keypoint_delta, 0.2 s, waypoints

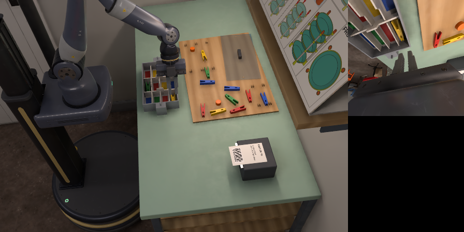R -84 991 934, 1 92 -39, 100 1 4, 13. Base. Camera 1922, -6 77 63, 100 8 0

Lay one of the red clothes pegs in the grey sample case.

R530467466494510526504510526 B500500500
